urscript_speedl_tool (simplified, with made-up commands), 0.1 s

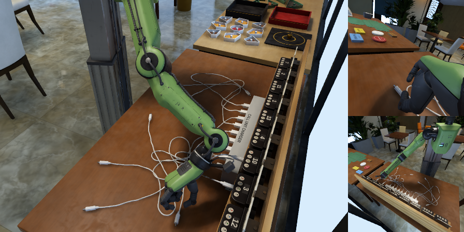R 18 700 413, -5 94 -35, -95 -15 -29, 13, tips 17 27 107, 17 67 108, 6 44 74, -10 41 66. Base. Camera 1536, 0 65 76, 100 -1 0

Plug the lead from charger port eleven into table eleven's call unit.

speedl(in_tool([0.007, 0.016, 0.053, 0.17, -0.13, 0.11]), a=5)
rq_move(217)
set_thumb([0.000, 0.000, 0.000])
set_index([0.000, 0.000, 0.000])
set_middle([0.000, 0.000, 0.000])
set_ring([0.000, 0.000, 0.000])
set_base([0.000, 0.000, 0.00])
